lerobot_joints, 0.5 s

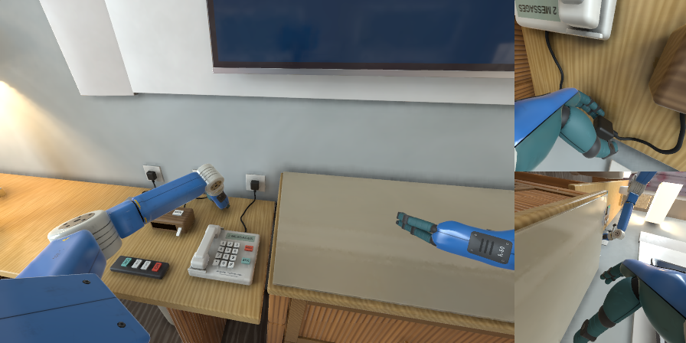R joints 27 87 -20 133 72 -30 -48, 543 -199 258, 87 0 -50, 0 100 0, 96, tips 15 -12 123, 21 106 124, 4 106 125. L joints 40 59 -38 81 48 -66 -78, 675 446 40, 50 70 -51, -15 65 74, 53, tips 14 -13 125, 21 -80 125, 5 -83 125. Torso joints 522. Base. Head 22 31. Camera 137 34 576, 79 32 -52, 37 -93 0
{"right_j1.pos": 26.7, "right_j2.pos": 86.8, "right_j3.pos": -19.8, "right_j4.pos": 133.0, "right_j5.pos": 72.2, "right_j6.pos": -30.4, "right_j7.pos": -48.4, "right_grip.pos": 100, "right_thumb_x.pos": 15.0, "right_thumb_y.pos": -12.0, "right_thumb_z.pos": 123.1, "right_index_x.pos": 21.2, "right_index_y.pos": 105.6, "right_index_z.pos": 124.2, "right_middle_x.pos": 4.0, "right_middle_y.pos": 106.3, "right_middle_z.pos": 125.3, "left_j1.pos": 40.5, "left_j2.pos": 58.9, "left_j3.pos": -38.4, "left_j4.pos": 81.2, "left_j5.pos": 47.8, "left_j6.pos": -66.4, "left_j7.pos": -78.4, "left_grip.pos": 55, "left_thumb_x.pos": 14.4, "left_thumb_y.pos": -13.2, "left_thumb_z.pos": 124.6, "left_index_x.pos": 20.8, "left_index_y.pos": -79.6, "left_index_z.pos": 125.4, "left_middle_x.pos": 4.7, "left_middle_y.pos": -83.2, "left_middle_z.pos": 124.8, "t1.pos": 522.5, "forward.pos": 0.0, "left.pos": 0.0, "turn_left.pos": 0.0, "pan.pos": 21.9, "tilt.pos": 31.5}

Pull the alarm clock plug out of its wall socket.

{"right_j1.pos": 26.6, "right_j2.pos": 86.8, "right_j3.pos": -19.7, "right_j4.pos": 133.0, "right_j5.pos": 72.2, "right_j6.pos": -30.4, "right_j7.pos": -48.4, "right_grip.pos": 100, "right_thumb_x.pos": 15.0, "right_thumb_y.pos": -12.0, "right_thumb_z.pos": 123.1, "right_index_x.pos": 21.2, "right_index_y.pos": 105.6, "right_index_z.pos": 124.3, "right_middle_x.pos": 4.0, "right_middle_y.pos": 106.3, "right_middle_z.pos": 125.3, "left_j1.pos": 41.0, "left_j2.pos": 64.2, "left_j3.pos": -35.6, "left_j4.pos": 94.4, "left_j5.pos": 50.2, "left_j6.pos": -75.6, "left_j7.pos": -72.5, "left_grip.pos": 53, "left_thumb_x.pos": 14.8, "left_thumb_y.pos": -13.8, "left_thumb_z.pos": 124.4, "left_index_x.pos": 20.8, "left_index_y.pos": -80.3, "left_index_z.pos": 125.2, "left_middle_x.pos": 3.7, "left_middle_y.pos": -79.1, "left_middle_z.pos": 125.7, "t1.pos": 522.5, "forward.pos": 0.1, "left.pos": 0.0, "turn_left.pos": 0.0, "pan.pos": 21.8, "tilt.pos": 31.4}
